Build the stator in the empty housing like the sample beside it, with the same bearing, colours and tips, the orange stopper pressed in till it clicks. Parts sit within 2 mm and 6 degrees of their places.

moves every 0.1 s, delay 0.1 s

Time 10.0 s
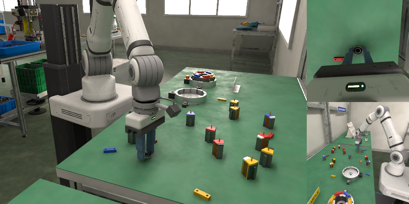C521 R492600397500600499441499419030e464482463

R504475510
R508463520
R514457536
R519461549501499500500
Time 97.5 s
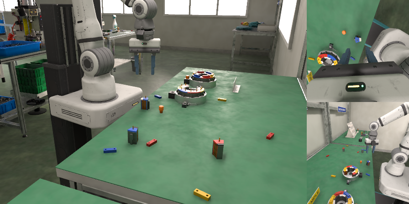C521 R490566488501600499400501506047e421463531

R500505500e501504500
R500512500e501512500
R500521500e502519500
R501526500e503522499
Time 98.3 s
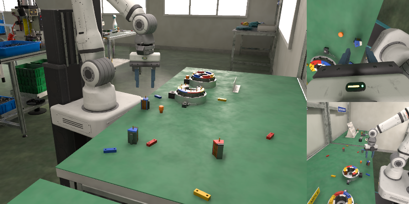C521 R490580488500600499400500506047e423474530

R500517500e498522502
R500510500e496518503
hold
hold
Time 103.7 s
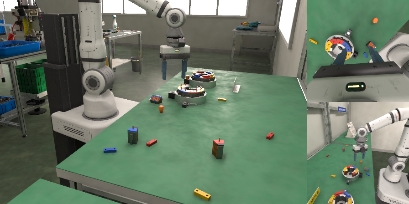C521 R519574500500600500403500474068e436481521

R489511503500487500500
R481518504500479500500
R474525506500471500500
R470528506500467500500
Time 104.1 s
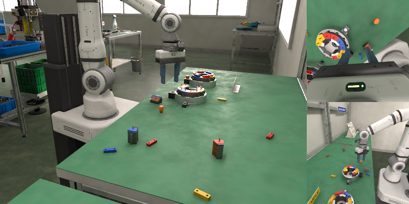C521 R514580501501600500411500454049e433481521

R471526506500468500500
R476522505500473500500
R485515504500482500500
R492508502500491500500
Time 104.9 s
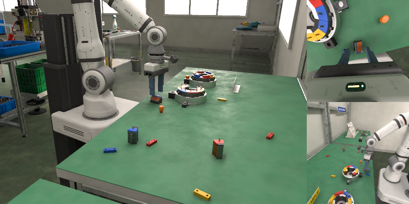C521 R502591504501600500441500419049e427481523

R500501500
R500503500
R500506500500499500500
R500511500
R500515500
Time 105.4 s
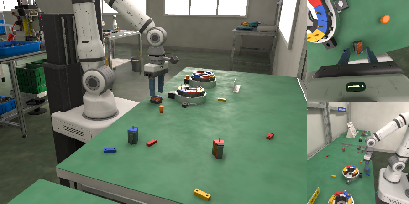C521 R502593504501600500442500419049e429481522

R501516500
R500515500
R500512500
R500509500
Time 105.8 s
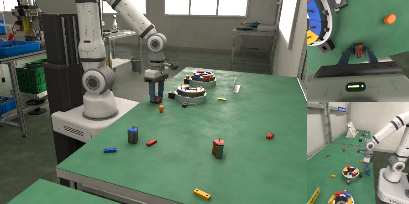C521 R502599504501600500442500419049e433481521

R500505500
hold
hold
R500500500500500500460
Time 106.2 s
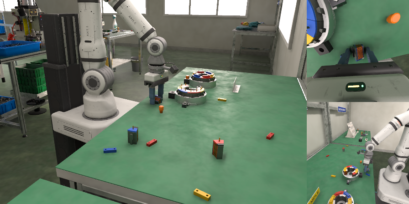C521 R502601504501600500442500419049e435481521

R500500500500500500460
R500500500500500500460
R500500500500500500461
hold
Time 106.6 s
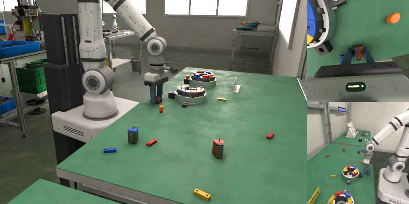C521 R502601504501600500442500419035e435481521

hold
R500499500
R500496500
R501491499
R504481496500501500500
R508471491500503500500
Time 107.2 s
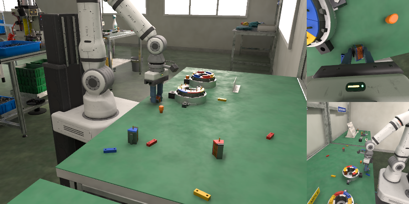C521 R503598504501600500441500419035e433481521

R515463484500505500500
R520461479500507500500
R525465475500509500500
R526473473500510500500
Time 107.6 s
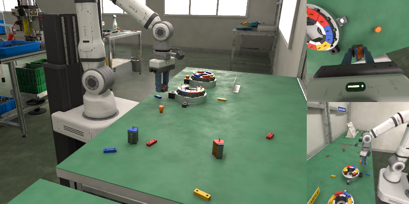C521 R510583496501600500434501425035e432481522

R526485472500510501500
R526497472499509500500
R526511472499509500500
R526522472500509500500
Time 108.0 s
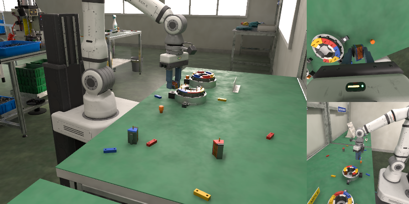C521 R520581484500600500425500434035e444481517

R526531473500509500500
R525535474499509499500
R520534479499508499500
R515529484500506499500
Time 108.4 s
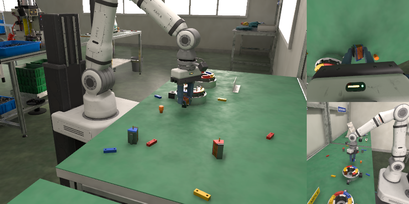C521 R529592474500600500418500443035e458483510

R508519491
R503509496
R501503499
hold
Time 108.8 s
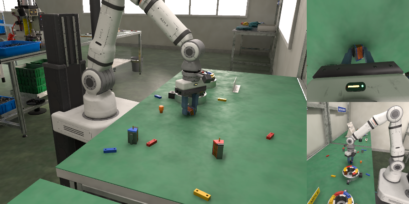C521 R532600470501600500416501446035e467486505

R500499500500501500500
hold
hold
R500500500
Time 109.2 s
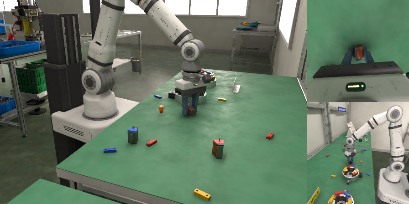C521 R532600470501600500415501447035e466485505

R500501501
R499503501
R499504500
R500504500
R500502500
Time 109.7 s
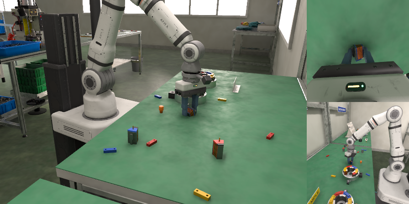C521 R532601470501600500415501447035e467486505

R500499500
hold
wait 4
R500500500500500500513
hold
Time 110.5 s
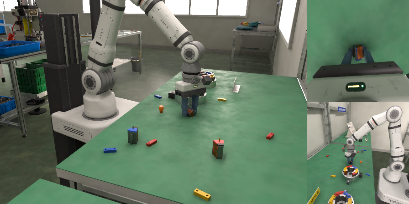C521 R532601470501600500415501447035e467486505

hold
hold
hold
R500497500
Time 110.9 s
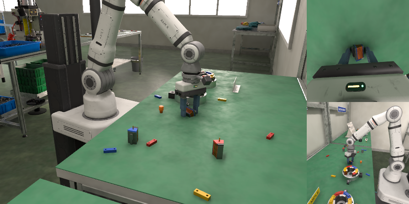C521 R532601470501600500415501447048e467486505

R500492500
R500483500499500500500
R500476500497500499500
R500477500494500496500
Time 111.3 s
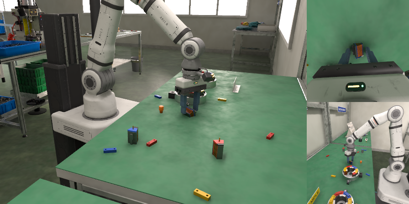C521 R532595470501600498415500447048e464485507

R500483500491500494500
R500491500488500493500
R500497500487500492500
R500499500487500491500
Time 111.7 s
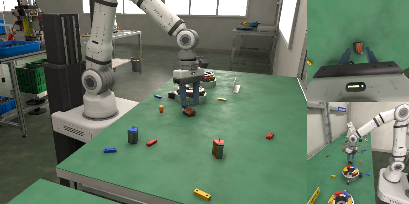C521 R532591470510598483415500447048e456482512

R500498500487500491500
R500498501488499492500
R500499501490499493504
R500499500494500496500
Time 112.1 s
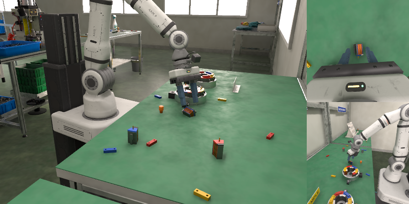C521 R532590471521592467415500447048e450481516

R500499500497500498500
R500500500
hold
hold
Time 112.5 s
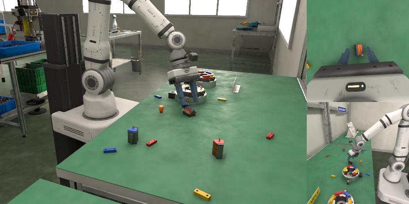C521 R532590471523591464415500447052e449481516

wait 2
R500503500
R500506500499501500500
R500511500
R500515500
R500516499
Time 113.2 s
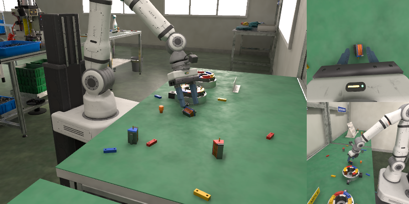C521 R532593471522590463415500448052e452482515

R500515500
R500512500
R499509500
R499505500
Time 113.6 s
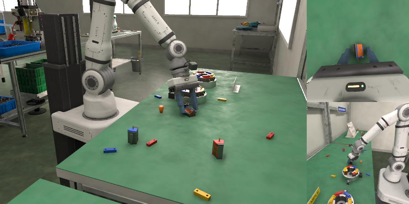C521 R532599470522590463415500448052e456482514

R500502500500500500460
R500501500500500500460
R500500500500500500460
R500500500500500500460
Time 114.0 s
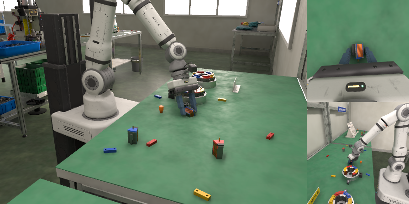C521 R532600470522590463415500448036e457482514

hold
hold
R500499500
R500497500
R500494500
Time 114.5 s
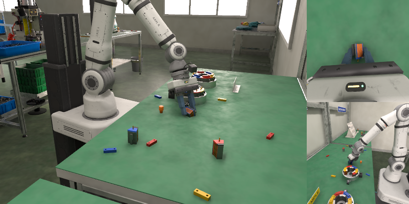C521 R532600470522590463415500447035e456482514

R500488500
R500482500501501499500
R500478501504502498500
R500478501507503498500
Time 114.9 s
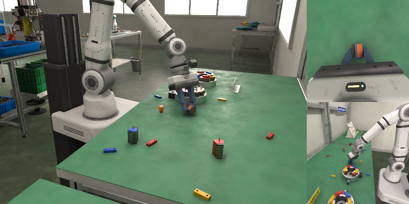C521 R532594471523591465414502449035e451481515

R500484500512505497500
R500491500516508495500
R500497500520510494500
R500499501521511494500
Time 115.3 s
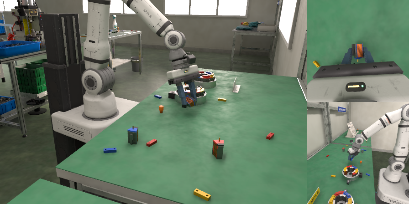C521 R532589471526594479411515457035e448481516

R501499501522511495500
R500499502523511496500
R501499502523511496500
R501499502523511497500
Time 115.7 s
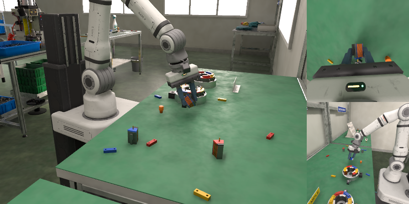C521 R532589471533594508408534482035e451482511

R501498502523510498500
R500497501524510499500
R500498501524510500500
R500498501524509501500
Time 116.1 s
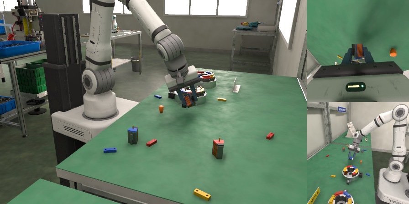C521 R533588472538586533408538507035e456483504

R500498501524509502500
R500497501524508502500
R499497501523508503500
R499496500523507504500
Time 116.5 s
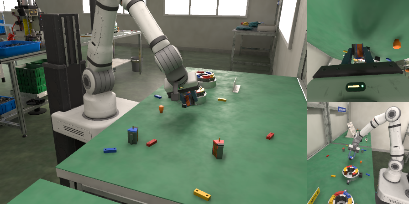C521 R533587472542572556409529530035e462487494

R499496500524507505500
R500497500524506505500
R500502500523505505500
R499508500520504504500
